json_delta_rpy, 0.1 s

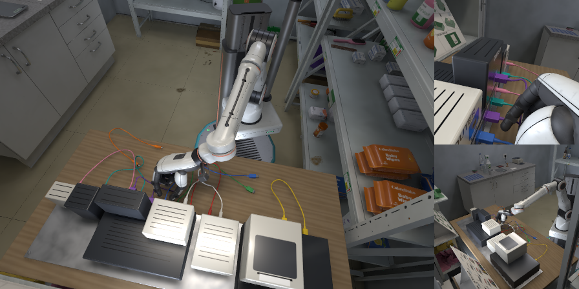R 537 -505 60, 34 -31 -89, -52 -85 10, 12, tips 22 43 176, 23 90 178, 8 62 105, -14 57 94, -31 55 85. Base. Camera 854 -434 810, -54 18 -82, 24 97 5

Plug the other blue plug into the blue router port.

{"arm": {"position": {"x": -11.3, "y": 7.2, "z": 15.6}, "middle": {"middle_x": -1.3, "middle_y": -0.1, "middle_z": -0.1}}}
